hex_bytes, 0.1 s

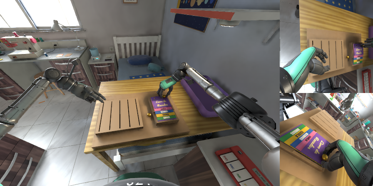R 174 470 472, 0 100 -1, -98 0 -19, 26, tips 15 26 124, 24 66 126, 6 67 125, -10 40 66, -22 39 60. L -206 369 342, 82 45 -35, 11 -73 -67, 21, tips 11 -37 124, 21 -80 125, 4 -67 125, -10 -40 66, -22 -39 59. Base. Head -2 41. Camera 557, 0 69 73, 100 0 0

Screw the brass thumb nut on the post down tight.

7F98087F780180283ACEE8018228008007E08008007E3800800800800800800800800800800800800800C76800800800800800800800800800800800800800800800800800800800800
